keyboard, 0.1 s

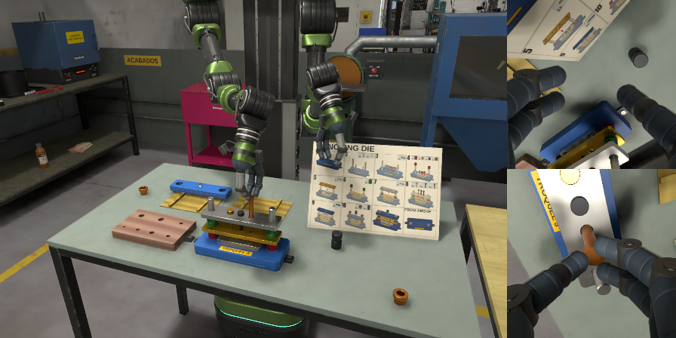R -20 461 899, 6 99 11, 51 -13 85, 5, tips 0 -11 146, 12 11 148, -12 11 146. L 217 417 1026, 0 100 0, 37 0 -93, 41, tips 0 29 145, 12 -28 146, -12 -29 147. Base. Camera 1540, -1 40 92, 100 2 0

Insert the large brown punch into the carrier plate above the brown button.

R> a1 f2 x5 middle 0 -1 0
